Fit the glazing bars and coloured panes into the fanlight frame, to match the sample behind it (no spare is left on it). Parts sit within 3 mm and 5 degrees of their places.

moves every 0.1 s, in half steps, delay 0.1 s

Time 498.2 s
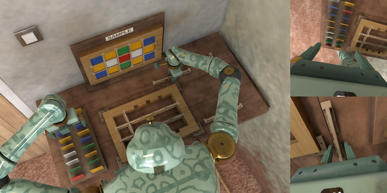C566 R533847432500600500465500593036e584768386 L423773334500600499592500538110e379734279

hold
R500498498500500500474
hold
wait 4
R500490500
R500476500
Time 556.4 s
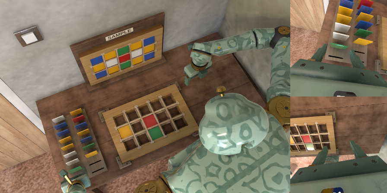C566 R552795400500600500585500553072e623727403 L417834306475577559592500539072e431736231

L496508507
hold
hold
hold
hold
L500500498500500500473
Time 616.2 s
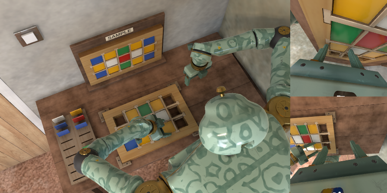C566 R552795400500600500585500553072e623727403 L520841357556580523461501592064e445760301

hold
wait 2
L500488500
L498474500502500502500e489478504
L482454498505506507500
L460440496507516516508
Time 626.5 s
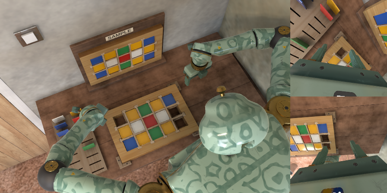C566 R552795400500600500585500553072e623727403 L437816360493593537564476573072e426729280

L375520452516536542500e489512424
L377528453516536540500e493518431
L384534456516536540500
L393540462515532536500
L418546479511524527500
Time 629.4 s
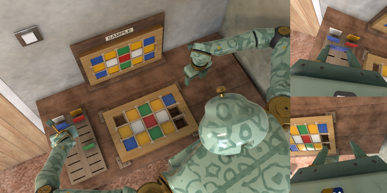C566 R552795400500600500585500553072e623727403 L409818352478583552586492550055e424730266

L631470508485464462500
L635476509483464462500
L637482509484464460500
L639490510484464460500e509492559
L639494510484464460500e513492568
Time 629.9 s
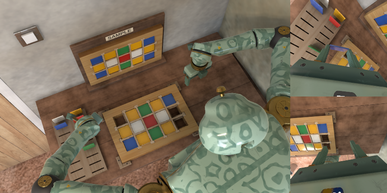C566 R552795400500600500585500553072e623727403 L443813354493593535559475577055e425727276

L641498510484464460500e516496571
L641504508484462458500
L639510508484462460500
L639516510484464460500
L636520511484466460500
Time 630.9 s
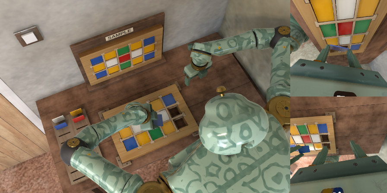C566 R552795400500600500585500553072e623727403 L513823360541589519482487598055e441744307

L616544511489468465500e554576525
L592548510491474472500
L564548507494482480500
L532538504
L512528502501496496500
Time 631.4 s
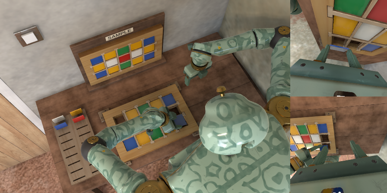C566 R552795400500600500585500553072e623727403 L534834362555581522463501593055e452759311

L500516500
hold
hold
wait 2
L498502500500500498500
L500506502501500496500
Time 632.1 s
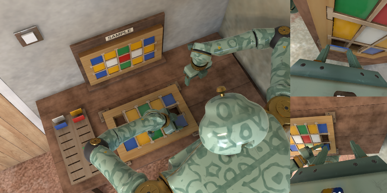C566 R552795400500600500585500553072e623727403 L534837363556580523462500592055e453761310

L500512502501500496500
L502514500501500496500
L504512501
L504510501
L504508501
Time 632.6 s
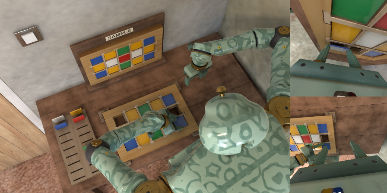C566 R552795400500600500585500553072e623727403 L534840363558578523462501592055e454763310

L502506498
hold
L500502500500500500510
L500502500500500500509
hold
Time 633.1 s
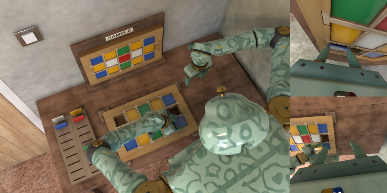C566 R552795400500600500585500553072e623727403 L535841363558578523462501593055e455764310

hold
hold
hold
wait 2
L500488500
L496472499500502502500
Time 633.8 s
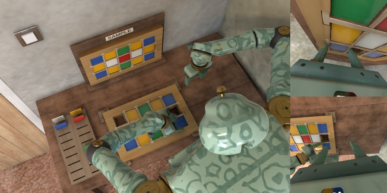C566 R552795400500600500585500553072e623727403 L535840363558578523462501592064e454764310

L480452500503508507500
L455442501507514516508
L422440503511524527500
L393444503513532535500
L374450505516538540500
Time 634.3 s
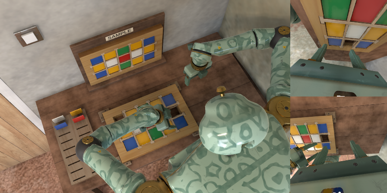C566 R552795400500600500585500553072e623727403 L519826364547586521478489597072e445749309

L368456506518540542500e457416481
L364462507518542544500e462424476
L360468508517542546500e467442469
L356476508519544549500e471456463
L355482510519544549500
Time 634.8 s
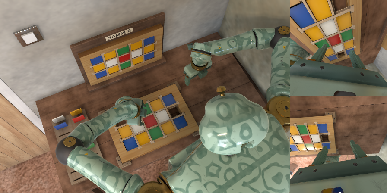C566 R552795400500600500585500553072e623727403 L484817366519595523522473594072e435732302

L355490512519544549500
L355498512519542549500
L355506512521542549500
L357512512521542547500
L359520510519542547500e486512460
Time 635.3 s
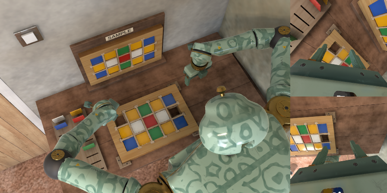C566 R552795400500600500585500553072e623727403 L448817369492592538566477571072e429730290

L361528511519542547500
L367534514518540544500
L379542512516536542500
L407550514514528531500
L437556518510518520500
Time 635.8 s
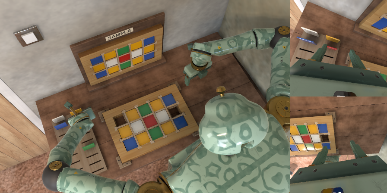C566 R552795400500600500585500553072e623727403 L416826372476580556590497543072e428738285

L465552522506508511500
L483544523
L494532517
L498518512
L499508504
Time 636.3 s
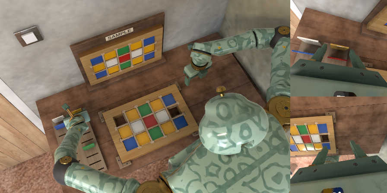C566 R552795400500600500585500553072e623727403 L411836377474577559592501539072e433746291

hold
hold
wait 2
L500498502500502500500
L499498504500502500473
L499498504
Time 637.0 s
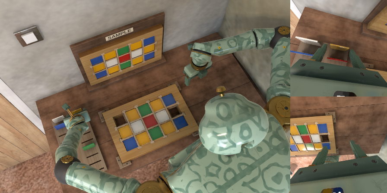C566 R552795400500600500585500553072e623727403 L410836377475577559592501539072e433747292

hold
hold
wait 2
L500488500
L500476498e492474498
L504450499498498498500e486452497
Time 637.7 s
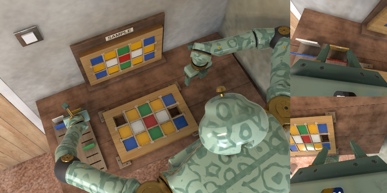C566 R552795400500600500585500553072e623727403 L410834378475577559592501539055e433744292

L514428501497496493500e483436494
L541422500493486484500
L574428499489476475500e489448494
L609442497485466464500
L629458495482460458500
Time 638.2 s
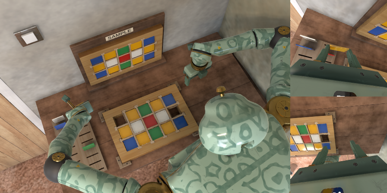C566 R552795400500600500585500553072e623727403 L424817377479584549584489554055e429731291

L641470498481456453500
L646480497479454451500e521476547
L647488497480454449500e526480552
L649494497480454449500
L651504498480454449500
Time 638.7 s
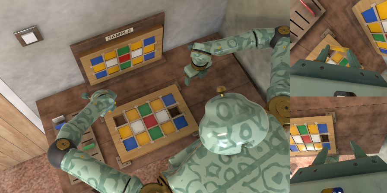C566 R552795400500600500585500553072e623727403 L460812377502595530546472584055e435726302

L649514497479456451500
L647520499479456451500
L647526499479456451500
L643534500481456451500
L638542501483456454500
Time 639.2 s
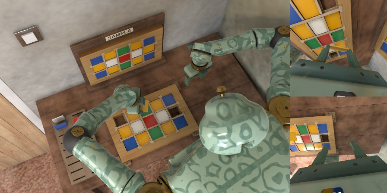C566 R552795400500600500585500553072e623727403 L494817377529594520503478598055e442732312

L634548503482458456500e547558532
L626552503484460458500e551560531
L599556504486468467500e545564517
L571556502491476476500e540562506
L536544501496486487500
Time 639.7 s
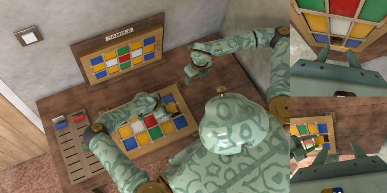C566 R553795400500600500585500553072e623727403 L526832378554582521464500593055e456751320

L513530498
L502516498
hold
L500500500
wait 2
L500504500500500498500
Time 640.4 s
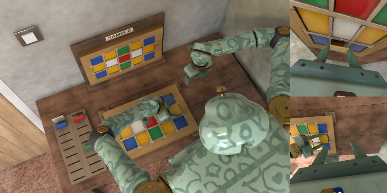C566 R552795400500600500585500553072e623727403 L528837378555581523462500592055e458754320

L500510500
L502514500500500498500
L504516503502500498500
L504514501
L504508501
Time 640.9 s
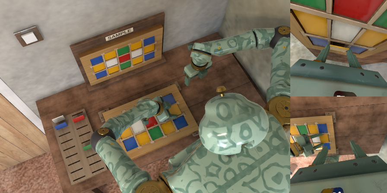C566 R552795400500600500585500553072e623727403 L528839378556580523462500592055e459757319

L502504500
L502502500500500500510
L500500498500500500509
hold
hold
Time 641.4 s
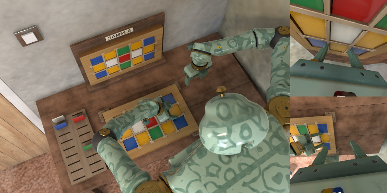C566 R552795400500600500585500553072e623727403 L528841379556579523462500592064e460758318

hold
L500500500
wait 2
L500488500
L496472499500502502500
L480454496503506507500
L457442489505514513508
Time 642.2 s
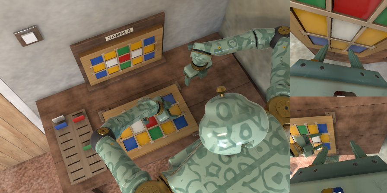C566 R552795400500600500585500553072e623727403 L527836378555580523463499593064e457754319

L422442482510522522500
L394448479512530531500
L376454475515534538500e441424468
L371456474515536538500e446428463
L366462475516538540500
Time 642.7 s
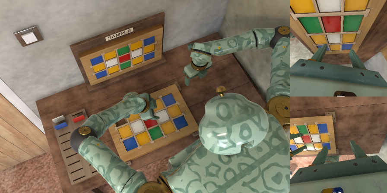C566 R552795400500600500585500553072e623727403 L500822373538590521491482598072e443736312

L364470475516538542500
L360476474516538542500
L360478474516538542500
L358484475516540542500
L360490476516540542500
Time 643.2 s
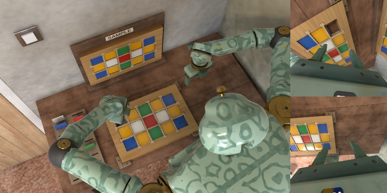C566 R552795400500600500585500553072e623727403 L465816366512596526533471590072e432726297

L358498475516538542500e472490435
L360504476516538542500
L360510476516538542500
L364514477516538542500e483528431
L366520477516536542500
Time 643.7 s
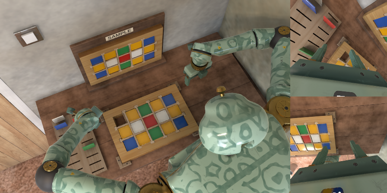C566 R552795400500600500585500553072e623727403 L430817360489591540571479568072e426727279

L366528477516536542500
L373534481516534540500
L385538483515532536500
L412546492513524527500
L438554504509516516500
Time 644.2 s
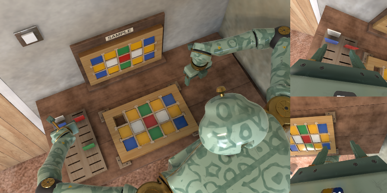C566 R552795400500600500585500553072e623727403 L399826356476579556591498542072e425736272

L466552516505508507500
L485544524
L496530522
L497516514
L497504505
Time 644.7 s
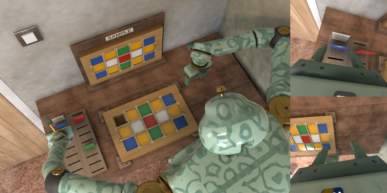C566 R552795400500600500585500553072e623727403 L394836360475577559592500539072e429743281

L500502502
hold
hold
hold
L500498498500500500473
hold
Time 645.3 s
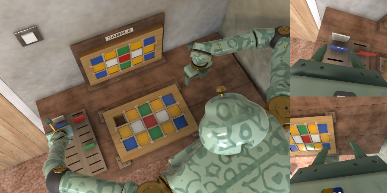C566 R552795400500600500585500553072e623727403 L394836360475577559592500539072e429743282

hold
hold
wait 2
L500490500
L502478500
L502452500500498500500
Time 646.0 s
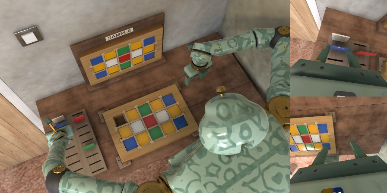C566 R552795400500600500585500553072e623727403 L394835360475577559592500539055e428741281

L508430500499496496500
L524420501495486485500e486430487
L544424503489474473500e489448482
L567440503482462460500e495472487
L585454505479454451500e499482504
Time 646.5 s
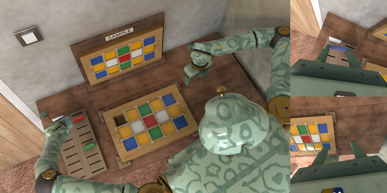C566 R552795400500600500585500553072e623727403 L402817360479585549583488555055e425729276

L592468508479450445500
L596480509477450444500
L596490509477450444500
L596500509479448445500
L598512510479448445500
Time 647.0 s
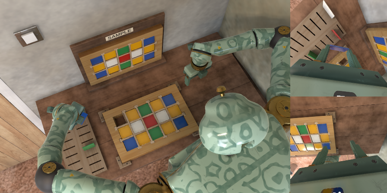C566 R552795400500600500585500553072e623727403 L426812363506596528539472588055e427726284

L598522510479448445500
L596534511479448445500
L596544511479450445500
L592554510478450447500
L585558511481452451500
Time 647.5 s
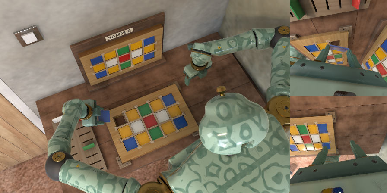C566 R552795400500600500585500553072e623727403 L450822366541589520483486598055e431736293

L567562510486462460500e525580509
L547560508491474474500e525582499
L524546503495486487500e521560496
L508530500e513534498
L500512498
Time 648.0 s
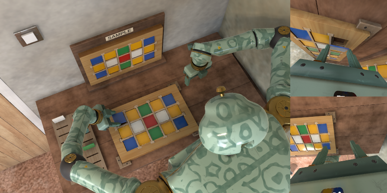C566 R552795400500600500585500553072e623727403 L461835368555581523462500592055e437752295

L500504498
hold
hold
L500500500500500498500
hold
hold
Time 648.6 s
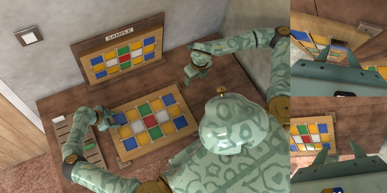C566 R552795400500600500585500553072e623727403 L461836368555580523462500592055e437753294

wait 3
L502504500
L502508500502500498500
L504514499
L504516501502500498500
L506514501
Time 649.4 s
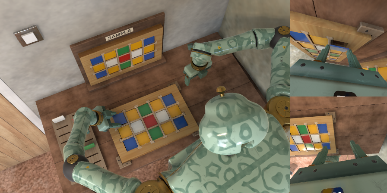C566 R552795400500600500585500553072e623727403 L461838368556579524462499592055e438756295

L504510501
L502504500
L500502500500500500510
L500500500500500500509
hold
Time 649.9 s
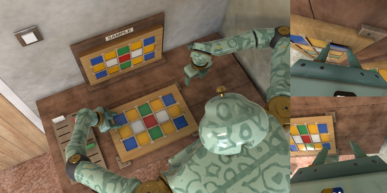C566 R552795400500600500585500553072e623727403 L462840368556579524462499592065e439757295

hold
hold
hold
L500486498
L501472496
L498448489502506502500
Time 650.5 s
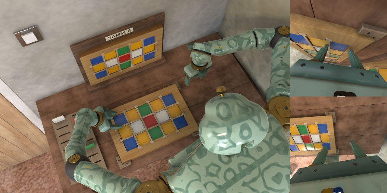C566 R552795400500600500585500553072e623727403 L462837368556579524462499592064e438755294

L494428478503514507526
L489412461504526513500
L487408444505536517500e461424460
L484408436506540520500
L484414438506540520500
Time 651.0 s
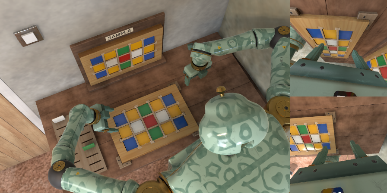C566 R552795400500600500585500553072e623727403 L460818359552584516481493598090e430742287

L488434451503532515500
L492456468502522511500
L497478483
hold
hold
